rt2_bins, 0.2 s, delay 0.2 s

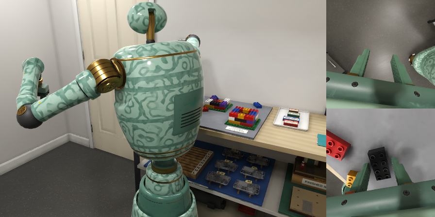R 377 -317 33, 0 -1 -100, -11 -99 1, 45. L 519 356 166, 26 0 -97, -65 -74 -17, 45. Base. Camera -722 719 571, 67 -66 -35, -70 -71 -1

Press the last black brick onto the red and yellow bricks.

0 128 129 129 128 128 128 255 128 128 128 128 128 128 150 128 128 128
